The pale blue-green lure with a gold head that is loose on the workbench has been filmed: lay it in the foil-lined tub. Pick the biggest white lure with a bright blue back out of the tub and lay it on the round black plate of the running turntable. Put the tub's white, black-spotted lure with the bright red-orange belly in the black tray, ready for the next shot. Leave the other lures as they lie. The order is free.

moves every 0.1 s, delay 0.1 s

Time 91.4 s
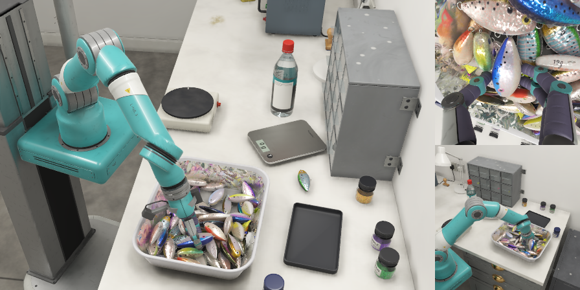C540 R491724437530593479479528594034t500473622i510523623m490521623e439638494

Rt500508498i500495499m500496498
Rt500514496i500490498m500492497
Rt500515496m500490497
Rt500511497i500492498m500492498
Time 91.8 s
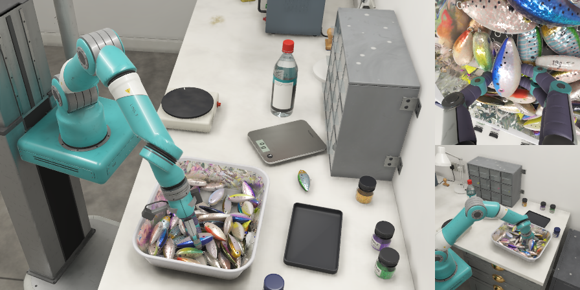C540 R491724437530593479479528594031t500476622i510521623m490520623e439638494

Ri500492498m500491498
hold
hold
hold
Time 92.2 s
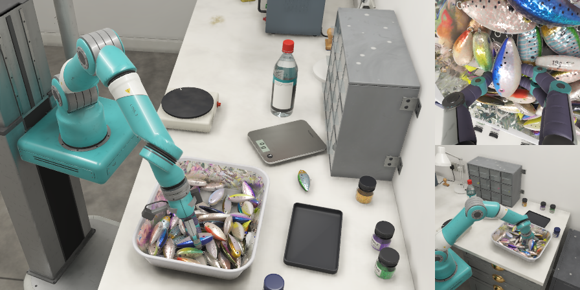C540 R491724437530593479479528594031t500476622i510521623m490520623e439638494

hold
hold
hold
hold
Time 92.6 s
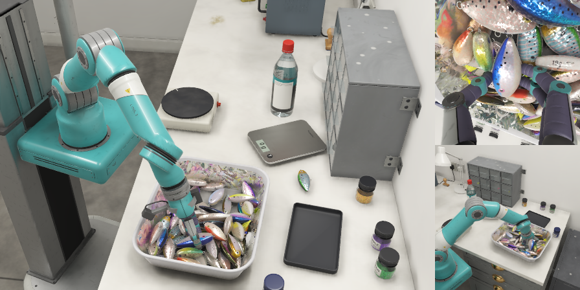C540 R491724437530593479479528594031t500476622i510521623m490520623e439638494

hold
hold
hold
hold
